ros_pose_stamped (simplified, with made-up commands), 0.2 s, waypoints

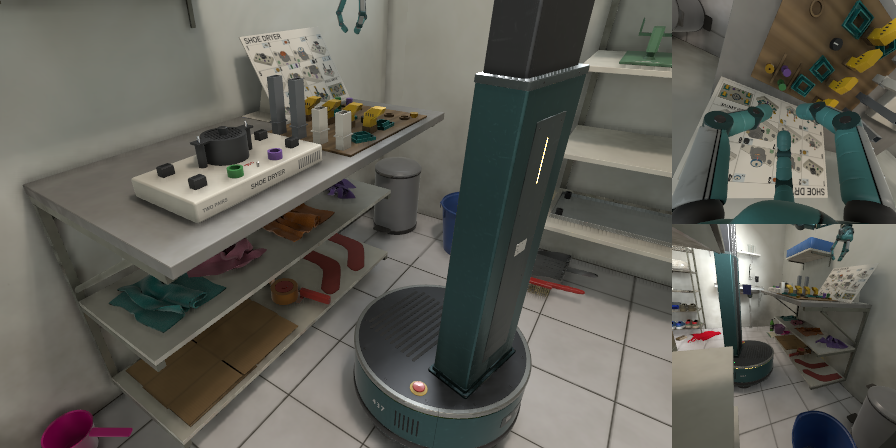R 638 -210 1073, -4 19 -98, -23 95 19, 34, tips 0 -25 152, 22 13 153, -22 13 152. Base. Camera -515 821 1199, 67 -54 -50, -64 -77 -2
pose: {position: {x: 0.6380, y: -0.2103, z: 1.0733}, orientation: {x: 0.117, y: -0.988, z: -0.096, w: 0.010}}
gripper: {position: 0.0338}
thumb: {thumb_x: 0.0000, thumb_y: -0.0250, thumb_z: 0.1523}
index: {index_x: 0.0221, index_y: 0.0128, index_z: 0.1525}
middle: {middle_x: -0.0217, middle_y: 0.0125, middle_z: 0.1525}
base: {forward: 0.0000, left: 0.0000, turn_left: 0.000}

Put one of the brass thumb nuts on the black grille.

pose: {position: {x: 0.6380, y: -0.2103, z: 1.0333}, orientation: {x: 0.117, y: -0.988, z: -0.096, w: 0.009}}
gripper: {position: 0.0343}
thumb: {thumb_x: 0.0000, thumb_y: -0.0257, thumb_z: 0.1526}
index: {index_x: 0.0223, index_y: 0.0130, index_z: 0.1526}
middle: {middle_x: -0.0217, middle_y: 0.0124, middle_z: 0.1517}
